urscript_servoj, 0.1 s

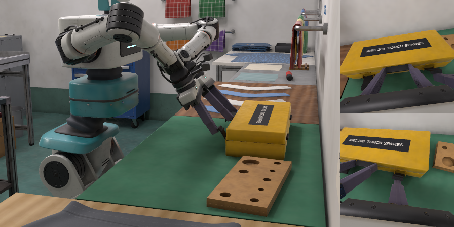R joints 112 37 -125 128 -124 52 -79, 460 -95 858, 48 22 -85, 11 -98 -18, 0. L joints 96 18 -108 121 -138 87 -70, 492 38 882, 71 1 -70, 1 -100 0, 80. Torso joints 304. Base. Camera 743 -1543 1265, -28 93 -23, 96 28 -1
servoj([1.9462, 0.6543, -2.1730, 2.2328, -2.1713, 0.9115, -1.3830]) # right
rq_move(255) # right
servoj([1.6686, 0.3221, -1.8863, 2.1059, -2.4047, 1.5136, -1.2154]) # left
rq_move(96) # left
set_torso([0.304])
set_base([0.000, 0.000, 0.0000])

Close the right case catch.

servoj([1.9624, 0.6521, -2.1669, 2.2041, -2.1280, 0.8974, -1.4239]) # right
rq_move(248) # right
servoj([1.6676, 0.3194, -1.8871, 2.1000, -2.4005, 1.5122, -1.2189]) # left
rq_move(104) # left
set_base([0.000, 0.000, -0.0005])
